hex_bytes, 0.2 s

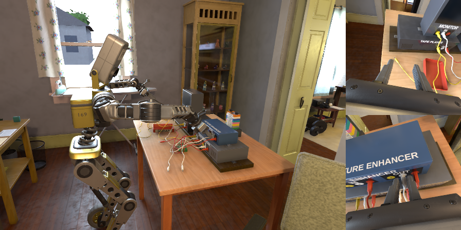R 218 474 1087, 66 72 21, 30 0 -95, 20. L -145 410 1677, 76 64 6, 8 0 -100, 47. Base. Camera 1409, 1 31 95, 100 -2 0

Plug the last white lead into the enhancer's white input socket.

7E68156EA7B2800852CB280080080080080080092B800800800
